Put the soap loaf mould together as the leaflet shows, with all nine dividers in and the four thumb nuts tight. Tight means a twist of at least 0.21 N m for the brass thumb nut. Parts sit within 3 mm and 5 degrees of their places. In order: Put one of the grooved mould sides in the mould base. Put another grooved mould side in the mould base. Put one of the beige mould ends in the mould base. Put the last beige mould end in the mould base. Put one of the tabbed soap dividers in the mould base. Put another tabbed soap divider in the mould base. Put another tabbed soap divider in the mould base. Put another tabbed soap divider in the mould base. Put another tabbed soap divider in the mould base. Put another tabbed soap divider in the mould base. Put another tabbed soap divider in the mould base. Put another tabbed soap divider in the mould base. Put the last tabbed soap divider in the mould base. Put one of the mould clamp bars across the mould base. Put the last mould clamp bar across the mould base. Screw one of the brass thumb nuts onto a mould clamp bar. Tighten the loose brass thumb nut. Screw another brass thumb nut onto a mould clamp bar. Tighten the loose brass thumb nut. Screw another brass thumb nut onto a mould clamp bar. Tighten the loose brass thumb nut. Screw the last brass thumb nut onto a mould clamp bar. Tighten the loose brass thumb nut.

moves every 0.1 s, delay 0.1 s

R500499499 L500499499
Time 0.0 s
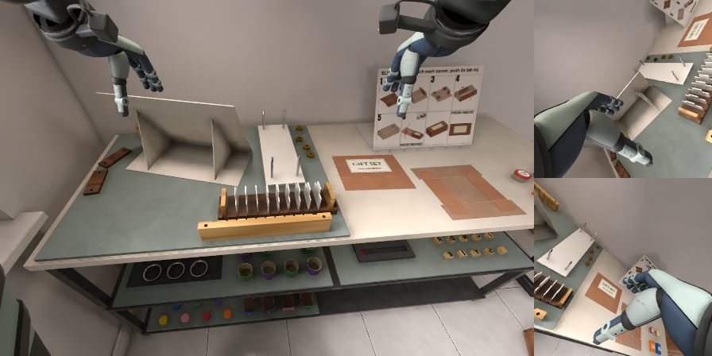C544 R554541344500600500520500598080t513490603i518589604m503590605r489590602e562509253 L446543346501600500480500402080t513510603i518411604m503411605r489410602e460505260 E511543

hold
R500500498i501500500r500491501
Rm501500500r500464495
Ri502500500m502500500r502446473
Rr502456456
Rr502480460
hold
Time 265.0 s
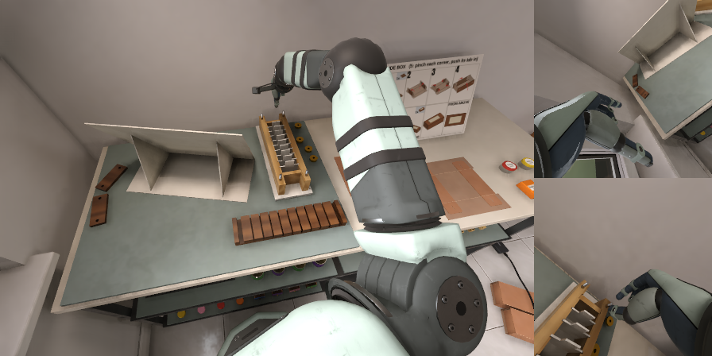C553 R507615421500599511492489599006t513526605i513552606m505537562r492534555e531542328 L384580259500600500529500404061t513511603i513411604m505463562r492466556e445504232 E469553

hold
R500498499
hold
hold
B500500497
B500500490
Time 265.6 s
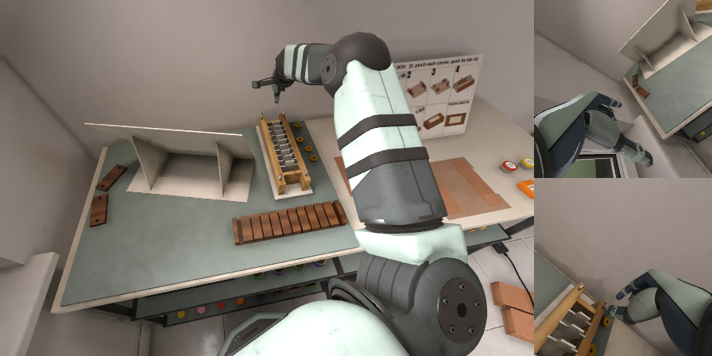C553 R507613421500599511492489599006t513526605i513552606m505537562r492534555e531541328 L384580259500600500529499404061t513511603i513411604m505463562r492466556e445504232 E469553

R501499499 B500500478
B500499466
B500499456
B501499446
B501499437
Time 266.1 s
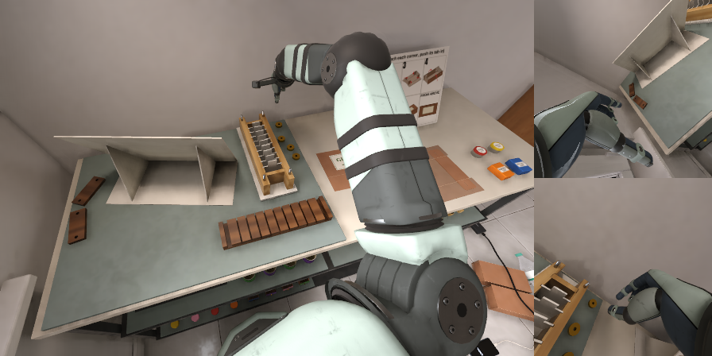C553 R507613421500599511492489599006t513526605i513552606m505537562r492534555e531541328 L384580259500600500529500404061t513511603i513411604m505463562r492466556e445504232 E469553

B501498431
B500498425
B500498422
B500499419
B501499420
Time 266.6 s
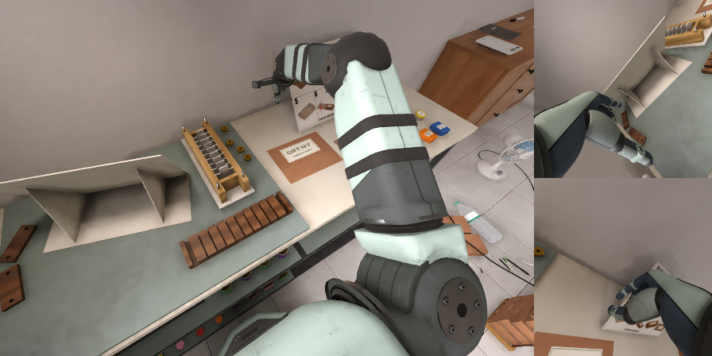C553 R507613421500599511492489599006t513526605i513552606m505537562r492534555e531541327 L384580259500600500529499404061t513511603i513411604m505463562r492466556e445503232 E469553

B501498420
B500498425
B500498430
B500499437
B501499446
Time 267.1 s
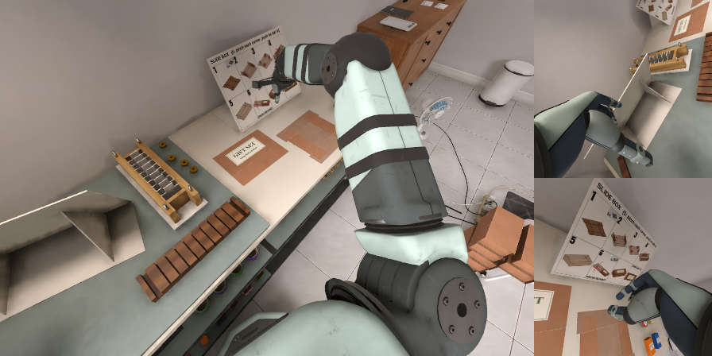C553 R507613421499599511492489599006t513526605i513552606m505537562r492534555e531541327 L384580259500600499529499404061t513511603i513411604m505463562r492466556e445503232 E469553

B500499456
B500499467
B500500478
B500500489
hold
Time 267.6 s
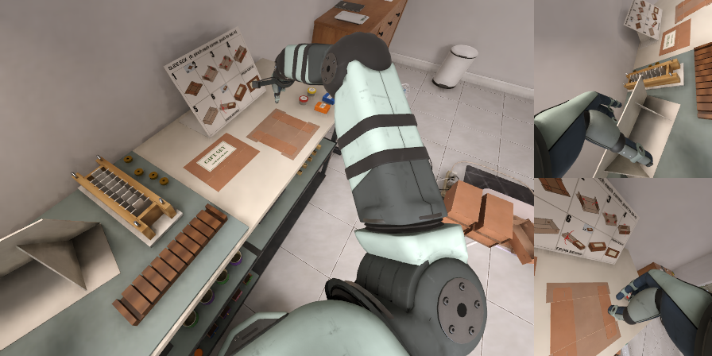C553 R507613421499599511492489599006t513526605i513552606m505537562r492534555e531541328 L383580259500600499529499404061t513511603i513411604m505463562r492466556e445504232 E469553

hold
hold
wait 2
E504500
E521498
E549495
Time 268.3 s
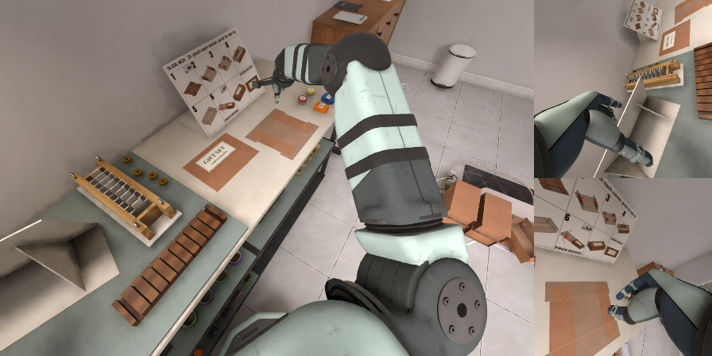C553 R509613421500599511493489599006t513526605i513552606m505537562r492534555e532541327 L384580260500600500528499404061t513511603i513411604m505463562r492466556e445504233 E470553

E583491
E614487
E637484
E650483
E654482
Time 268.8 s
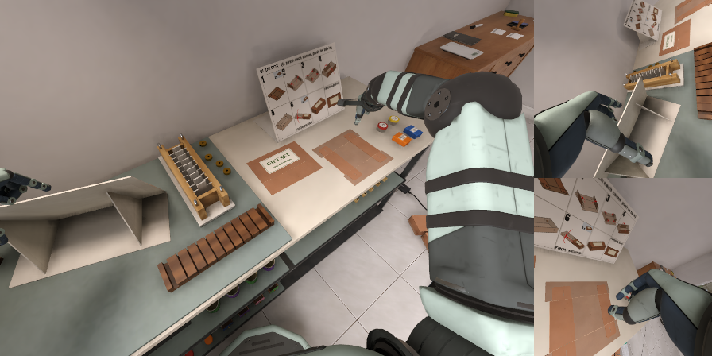C550 R600614392505599510542489590006t513526605i513552606m505537562r492534555e575542299 L413581312500600499478500402061t513511603i513411604m505463562r492466556e453505258 E499550

E645483
E627485
E598489
E563493
hold
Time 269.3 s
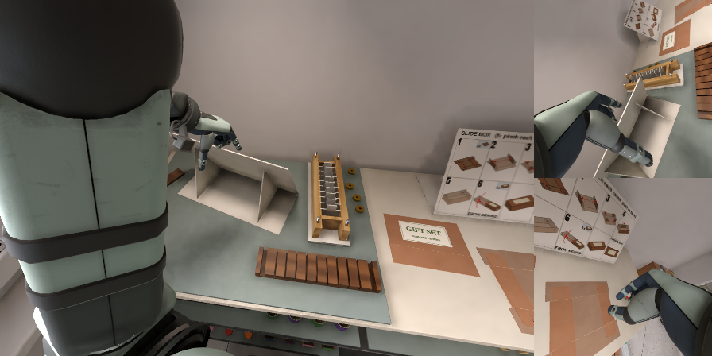C545 R682616285510599504591489540006t513526605i513552606m505537562r492534555e602544231 L488583348500600499419500441061t513511603i513411604m505463562r492466556e483506281 E540545

hold
hold
hold
hold
hold
L492505505499496499500t500499500
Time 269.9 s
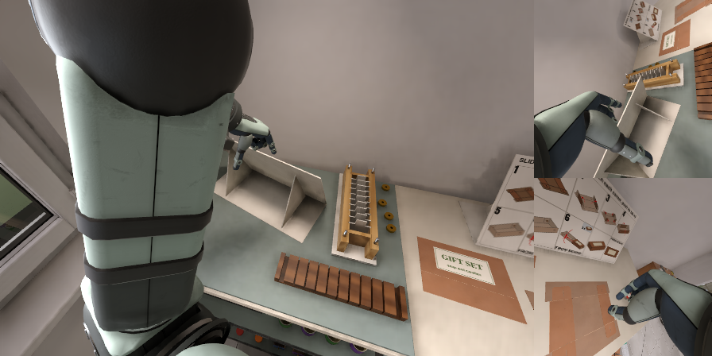C545 R684616276510599503593489536006t513526605i513552606m505537562r492534555e601544227 L494583348500600499417499445061t513511603i513411604m505463562r492466556e485506282 E542545

L484511511498491499500t500496501i500504501
L477517517497486498500t500493501i500507501e502508526
L473521521497483497500t500491501i500510501e503511531
L472523522497482497500t500489500i500510500e496510532
L471522522498482496500t500490500i500506500e489508530
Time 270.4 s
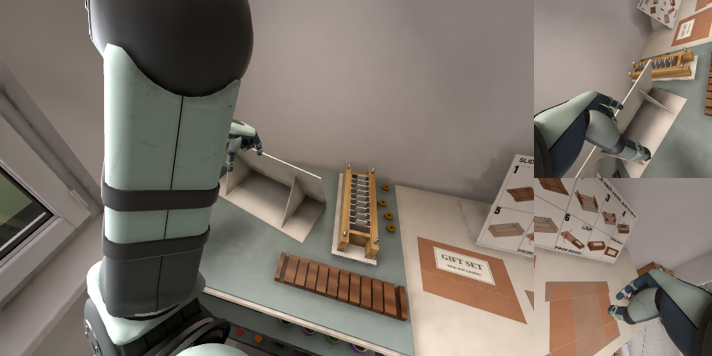C545 R684616276510599503593489536006t513526605i513552606m505537562r492534555e602544227 L484591356504600495430499428048t513502605i513420605m505463562r492466556e484510294 E542545

L471522521498481496500t500495500i500506500
L470522521498481496500t500498500i500502500
L471522521498482496500t500494500i500507500m500500499r500500499
L471523521498482496500t500499500i500501500m499500500r500501500
L472522521499482496500t500497500i500504500m499500500
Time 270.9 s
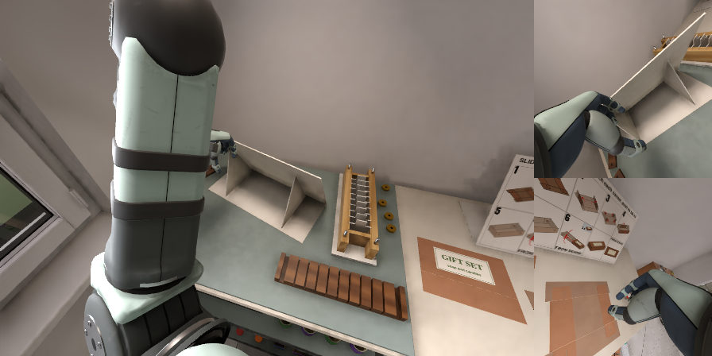C545 R684616276510599504593489536006t513526605i513552606m505537562r492534555e602544226 L470603368514599493458500409034t513493604i513429605m505463562r492466555e475515309 E542545

L472522521499482496500t500501500i500498500m500500501
L472521520499482496500
L472522520499482496500m501500500r500499500
L472522520500482496500
L472522520501482496500
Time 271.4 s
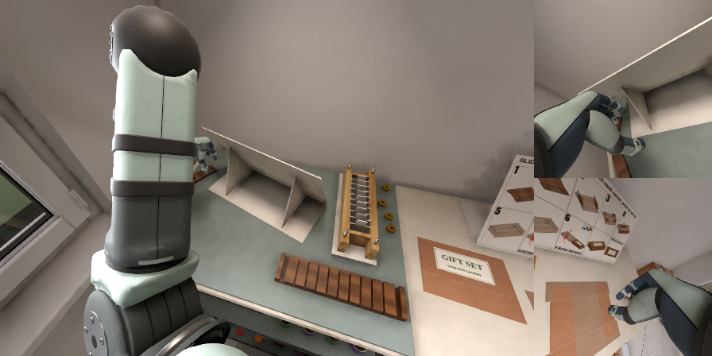C545 R684616276510599503593489536006t513526605i513552606m505537562r492534555e602544226 L455615380523597497490499400035t513493604i513428605m505463563r492466556e466523320 E542545

L472521520501482496500
L472522520501481496500
L473522520501482496500
L472522520502482496500
L472521520502482496500
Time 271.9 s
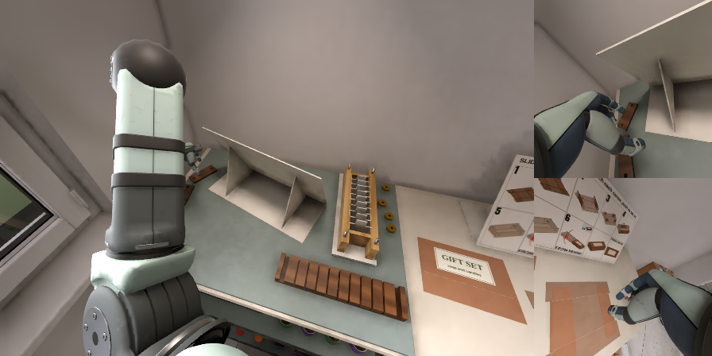C545 R684616276510599503593489536006t513526605i513552606m505537562r492534555e602544226 L441627392530595507523499403035t513493604i513428605m505463562r492466556e457533328 E542545

L473521520502482496500
L472522520503481496500
L472522519503481497500e490526512
L473521519503482497500
L474520519503483497500
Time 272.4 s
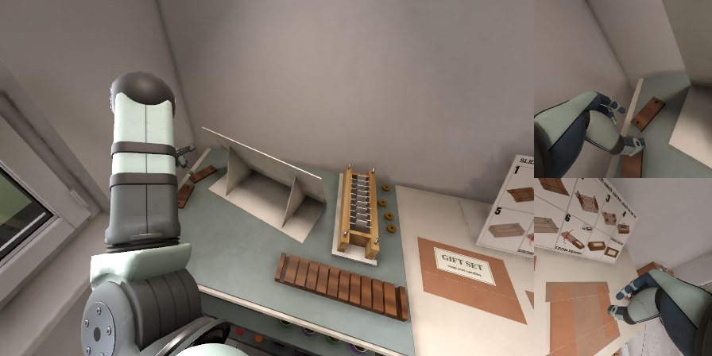C545 R684616276510599503593489536006t513526605i513552606m505537562r492534555e602544226 L427639403533592521554500416035t513493604i513428605m505463562r492466556e450546334 E542545

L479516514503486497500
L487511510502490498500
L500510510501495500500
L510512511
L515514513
